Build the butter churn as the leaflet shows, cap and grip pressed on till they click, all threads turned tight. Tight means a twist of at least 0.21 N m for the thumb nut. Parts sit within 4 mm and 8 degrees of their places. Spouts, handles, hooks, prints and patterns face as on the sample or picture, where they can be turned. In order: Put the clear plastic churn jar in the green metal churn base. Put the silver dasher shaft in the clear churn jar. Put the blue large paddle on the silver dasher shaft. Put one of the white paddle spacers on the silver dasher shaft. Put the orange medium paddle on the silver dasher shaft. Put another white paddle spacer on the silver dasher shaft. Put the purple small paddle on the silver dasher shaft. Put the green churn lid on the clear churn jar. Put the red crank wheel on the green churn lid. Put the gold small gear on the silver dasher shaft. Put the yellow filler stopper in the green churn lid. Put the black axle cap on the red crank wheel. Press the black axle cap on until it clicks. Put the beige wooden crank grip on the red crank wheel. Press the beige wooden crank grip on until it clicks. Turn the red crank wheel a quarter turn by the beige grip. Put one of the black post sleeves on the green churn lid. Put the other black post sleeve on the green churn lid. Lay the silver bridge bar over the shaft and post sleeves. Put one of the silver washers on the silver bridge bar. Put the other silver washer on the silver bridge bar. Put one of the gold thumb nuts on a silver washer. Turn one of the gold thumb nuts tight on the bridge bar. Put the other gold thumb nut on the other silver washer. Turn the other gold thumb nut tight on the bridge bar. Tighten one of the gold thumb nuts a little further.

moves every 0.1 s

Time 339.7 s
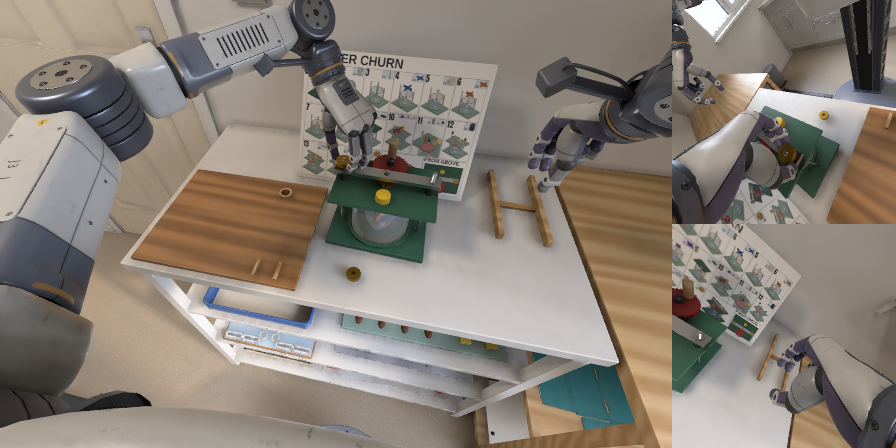C551 R580576342500600500528500596035t515522624i523572626m506572625r490541566l479539559e629518257 L504589367499600500424499565030t515476624i523431625m506430625r490458558l478459552e426547334 E512551

L499500499500439499500r500502506l501501504e445487480
L501499499500440499500r500501506e457476480
L501499499500445499500l500500502
L501499498500452499500r500500502e481470485
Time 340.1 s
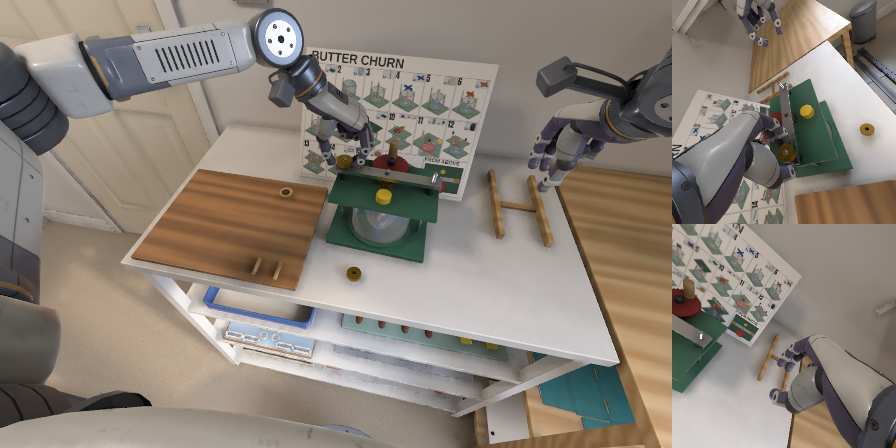C551 R580576342500600500528500596035t515522624i523572626m506572625r490541566l479539559e629517257 L504589367499600500400499490031t515476624i523430625m506430625r490460564l478460556e409539327 E512551

L500500499501457499500r500500502l500500502
L500500500501458499500
L500500500500458499500l501500502
L501499499500457500500e512484501
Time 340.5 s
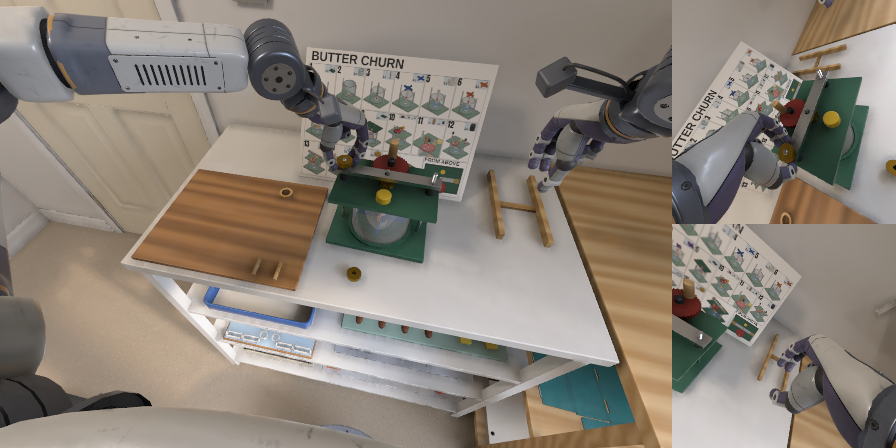C551 R580576342500600500528500596035t515522624i523572626m506572625r490541566l479539559e629518257 L504589366500600500422500437031t515476624i523430625m506430625r490460566l478460558e408528324 E512551

L501500499500454500500
L501500500500451500500
L501500501500447500500
L502500501500442500500e550483511
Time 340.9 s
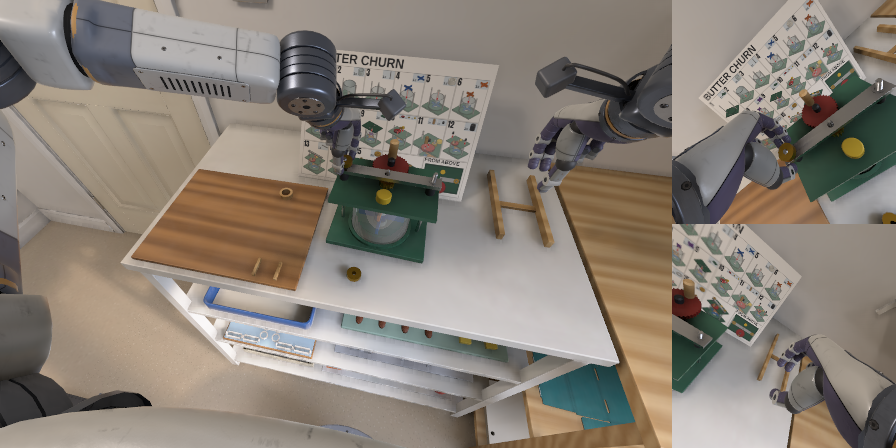C551 R580576342500600500528500596035t515522624i523572626m506572625r490541566l479539559e629517257 L504589366500600500476500403031t515476624i523430625m506430625r490460566l479460559e418524327 E512551

L502499501500439500500
L501499500500438500500m500501500
L501500500499438501500t500496500i500504500m500505500e557499508
L500501500499439501500
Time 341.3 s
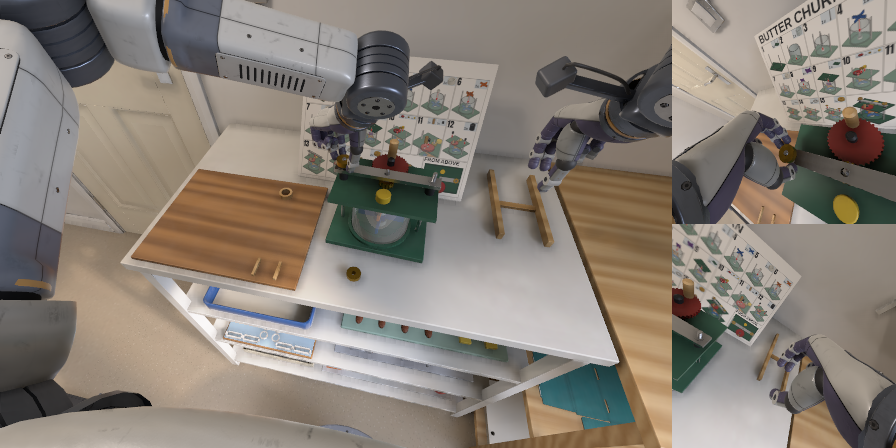C551 R580576342500600500528500596035t515522624i523572626m506572625r490541566l479539559e629517257 L504589366501600501546500411031t515476624i523430625m506430625r490460566l479460559e438520330 E512551

L501501500499453501500i500504500m500505500
L501501499499475501500t500502500i500504500m500505500
Li500504500m500500499
Lt501495499i500501499m500503498
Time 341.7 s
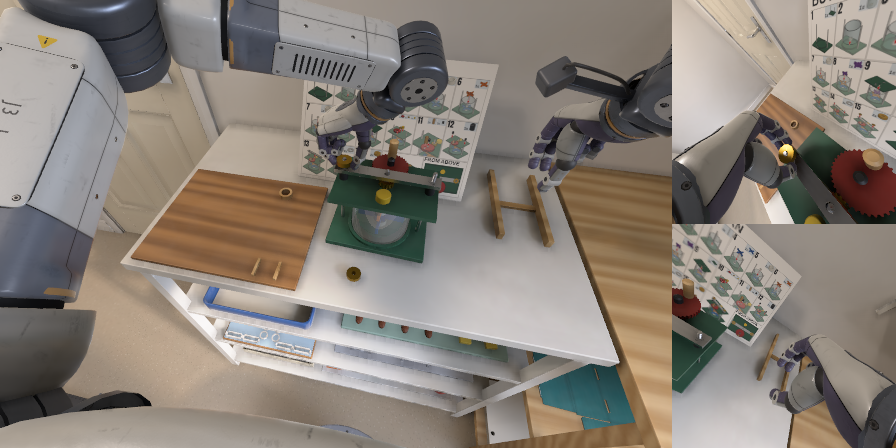C551 R580576342500600500528500596035t515522624i523572626m506572625r490541566l479539559e629517257 L504589366500600500585500447026t514475624i524435625m506435626r490460566l479460559e449522331 E512551

Lt502487497i499504498m500506497r500500497l500500498
L501500499500505500500t501489498i499503499m500505499
L500500499500525500500t501489498i499505499m500506498r500500497l501500497e481493497
L499500500500546499500i499506499r500500497
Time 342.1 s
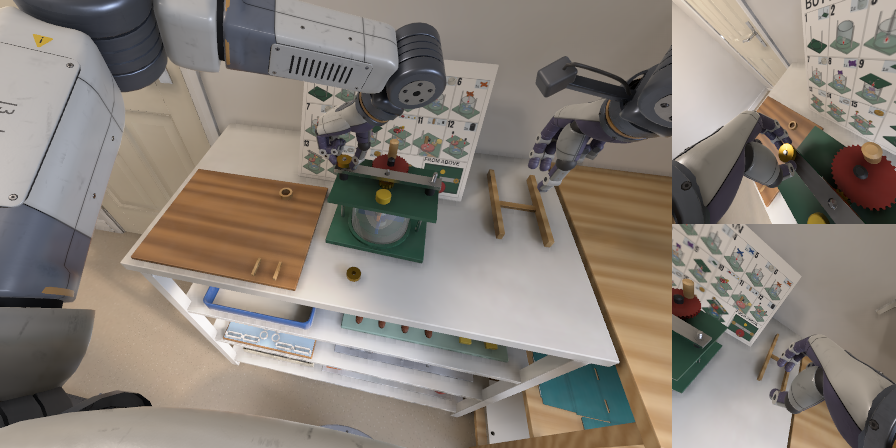C551 R580576342500600500528500596035t515522624i523572626m506572625r490541566l479539559e629517257 L504589366499600500578500437023t515472624i523434625m506435625r490460563l479460557e446521331 E512551

L499500500500559499500i499507498m499507497r500500497l501499498e450495494
L499500500500561500500t501489497r500500497l500500498
L500501499500561500500r500500497l500500498e443506490
L500501499500560500500t500487496l500500498
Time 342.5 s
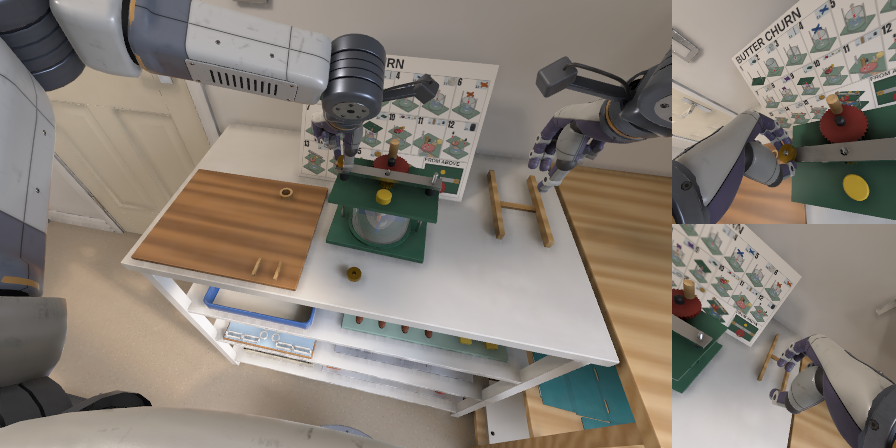C551 R580576342500600500528500596035t515522624i523572626m506572625r490541566l479539559e629517257 L504589366500600500507500400022t516472624i523434625m505436624r490460560l479460554e426521328 E512551

L500500499500557500500t500486496i499508498m500507498r500499497l500499498e452515489
L499500499500554500500t500485496i499509498m500508498l500499498e461512489
L500500500500550499500m500508497l500499498
L500500500499545499500i499510497m500509497r500499499
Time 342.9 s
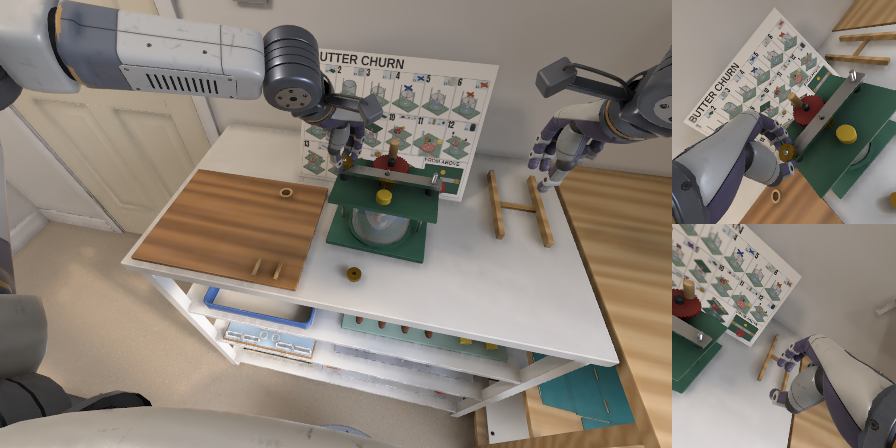C551 R580576342500600500528500596035t515522624i523572626m506572625r490541566l479539559e629518256 L504589366499600500438500421021t515471624i523434625m505435625r490459557l478459552e410526324 E512551

L500501500499543499500l500499499e487518499
L500501500500542500500e495516502
L500500500500541500500t500485496r499499499
L499500499500541500500
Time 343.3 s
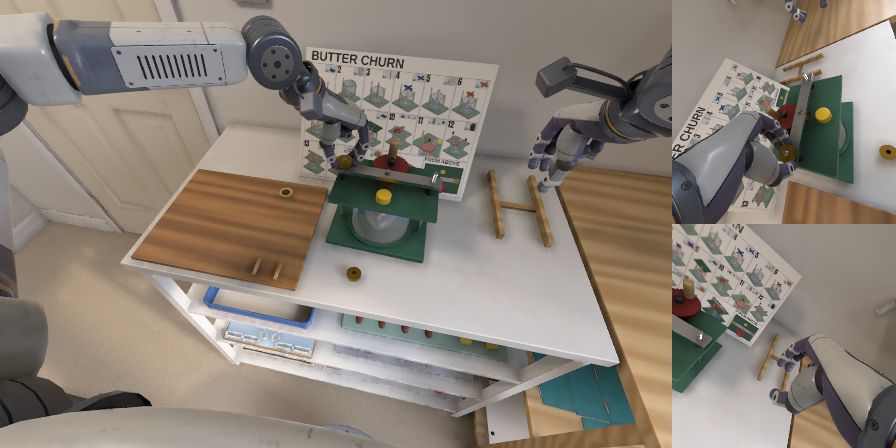C551 R580576342500600500528500596035t515522624i523572626m506572625r490541566l479539559e629517257 L504589366500600500406500467021t515471624i523435625m505436625r490459557l478458551e407533325 E512551

L499501500499546500500
L499501500500551500500e526522516
L500501500500556500500
L500501500500559500500
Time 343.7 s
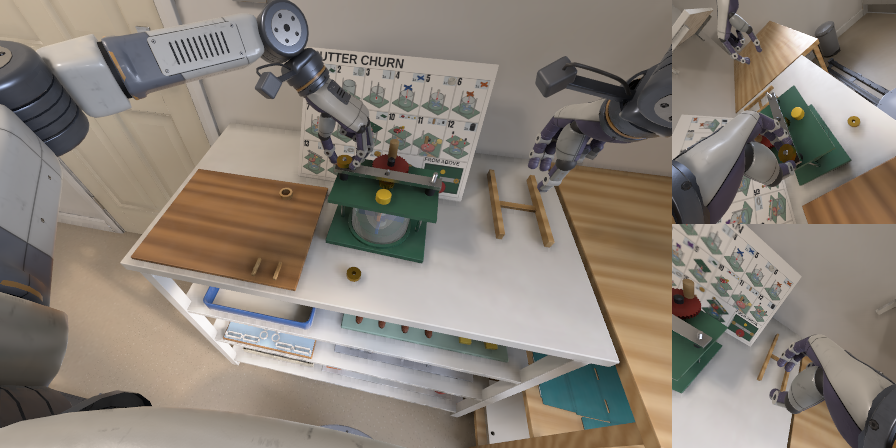C551 R580576342500600500528500596035t515522624i523572626m506572625r490541566l479539559e629517257 L504589366500600500403500524021t514471624i523435625m505436625r490458556l478458551e416543331 E512551

L500501500500561500500e557509517
L500501500500561500500t500486496i499508498r500499500
L500500500500547501500t500493498i500504499m500504498
L500500500500525501500t500501500i500499500m500499500r500501500
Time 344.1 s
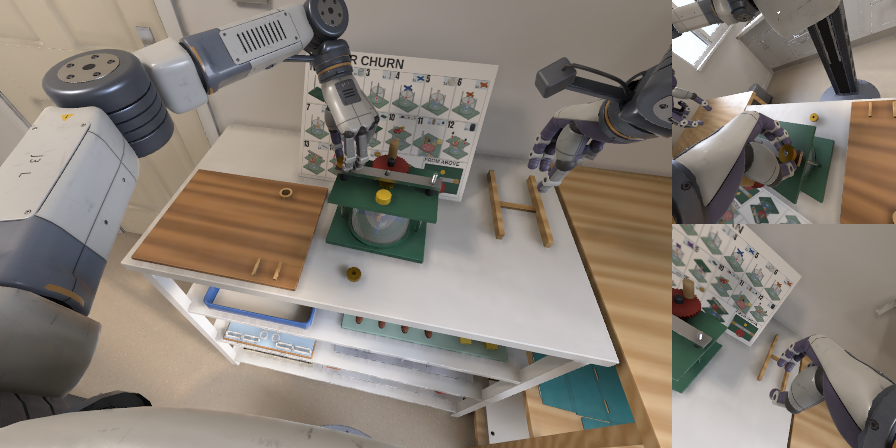C551 R580576342500600500528500596035t515522624i523572626m506572625r490541566l479539559e629517257 L504589367501600499456501590022t514472624i523435625m505436625r490458556l478458551e438546336 E512551

L499500500t500502500i500497500m500497500r500501500
Lt500503500i500496500m500496500
Lm500497500
Li499500500
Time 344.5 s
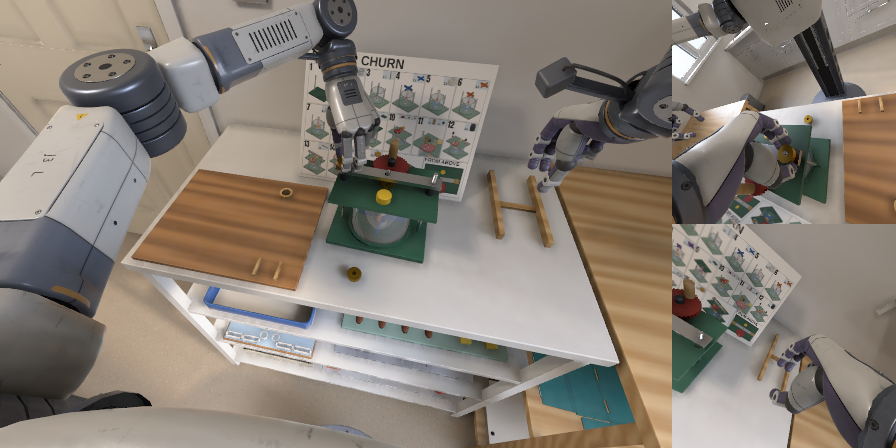C551 R580576342500600500528500596035t515522624i523572626m506572625r490541566l479539559e629517257 L504589367500600500461500592028t514475624i524431625m505433625r490459556l478458551e440546337 E512551

L500500500500486500500i500501500m500498500r500501502l500501501e486497499
L500500500500465500500i500500501l500500503
L498500500500449500500t501501500m501498500r500501506l500501503e446496490
L498499499500443500500i500499500l501502506
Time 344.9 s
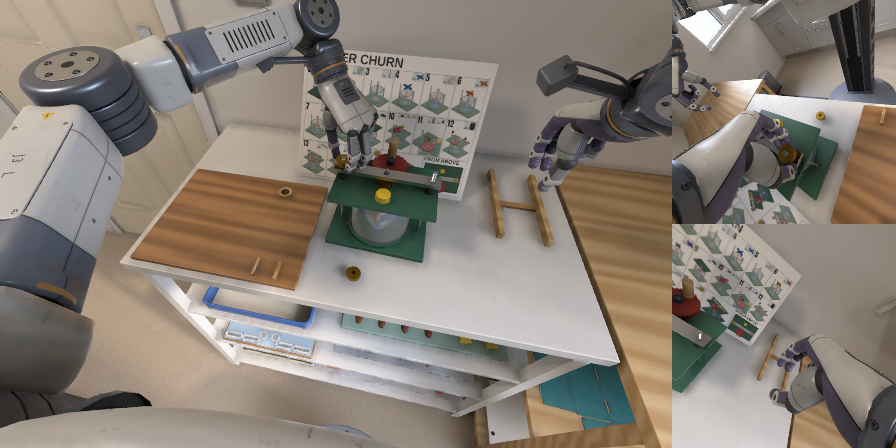C551 R580575342500600500528500596035t515522624i523572626m506572625r490541566l479539559e629517256 L504589367499600500430500571030t514476624i523431626m506431625r490460559l478459553e429545335 E512551

L499499499500442500500
L500499499501441499500r500500502l500500503e451485480
L501499499501445499500r500500502l500500502e463473480
L501499499501451499500r500500502e476466482
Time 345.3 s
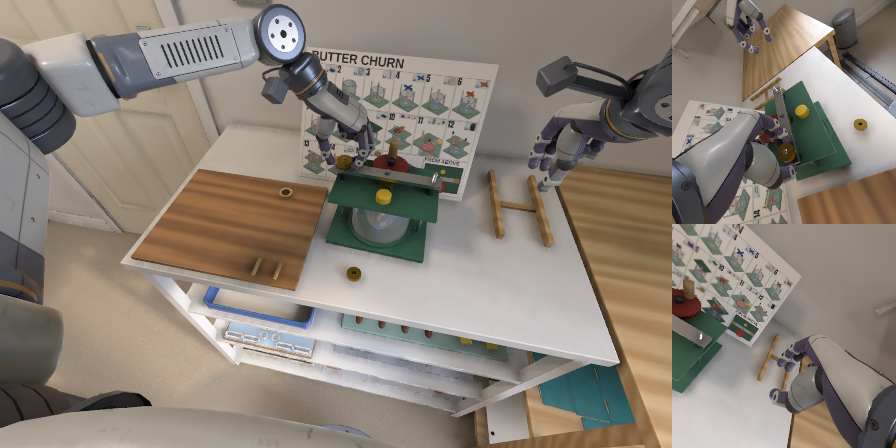C551 R580576342500600500528500596035t515522624i523572626m506572625r490541566l479539559e629517257 L504589367499600500401499510031t515476624i523431625m506430625r490460563l478460558e411539328 E512551

L501499499500455499500r500500502
L500500499500458499500r500500502
L501500499500459499500e504465490
L501500499500460499500e510473495
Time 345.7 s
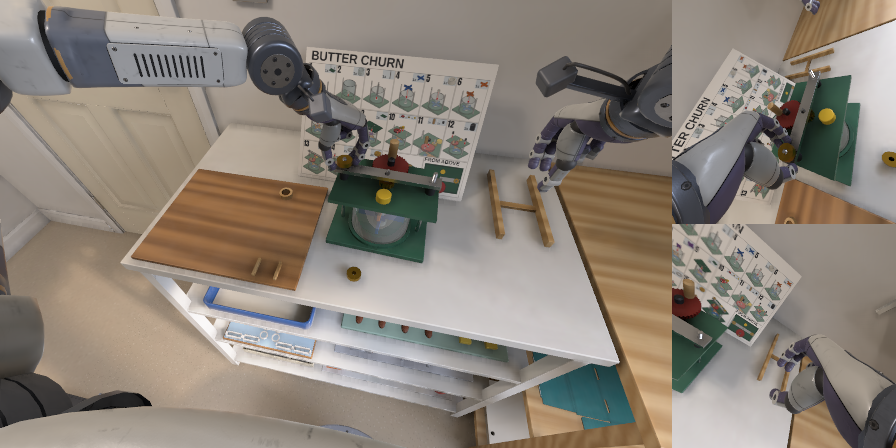C551 R580576342500600500528500596035t515522624i523572626m506572625r490541566l479539559e629517257 L504589366500600500416499446031t515476624i523431625m506430625r490460566l478460559e408525323 E512551

L501499500500458500500e511493503
L501500500500455500500e514507510
L501500501500451500500
L501500501500446500500
